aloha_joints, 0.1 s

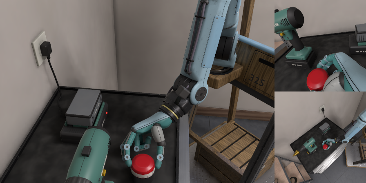R joints -30 24 -4 134 32 -40 54, 768 159 53, 55 57 -61, 72 -69 0, 54, tips 15 12 124, 24 80 125, 6 82 125, -9 40 61, -20 39 55. Torso joints 631. Camera 1039 497 610, -48 -63 -61, -80 60 0
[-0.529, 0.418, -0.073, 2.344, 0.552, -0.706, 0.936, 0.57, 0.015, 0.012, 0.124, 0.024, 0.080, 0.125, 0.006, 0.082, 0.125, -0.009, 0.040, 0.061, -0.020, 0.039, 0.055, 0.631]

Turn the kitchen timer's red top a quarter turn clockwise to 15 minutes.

[-0.528, 0.422, -0.072, 2.343, 0.550, -0.709, 0.939, 0.41, 0.017, 0.042, 0.118, 0.022, 0.064, 0.123, 0.006, 0.067, 0.121, -0.009, 0.040, 0.058, -0.021, 0.039, 0.054, 0.631]
